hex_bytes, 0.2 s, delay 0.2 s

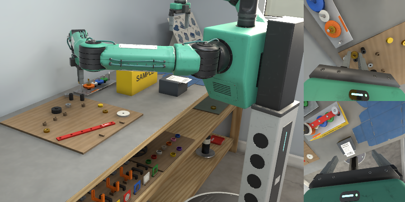R 149 311 1777, 0 100 0, 69 0 72, 110. L -324 540 1561, 0 100 0, 39 0 -92, 23. Base. Camera 1496, 1 38 93, 100 -3 0

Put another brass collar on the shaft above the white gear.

8008008008008008000009B86A77FD8107F2595FFF800800800
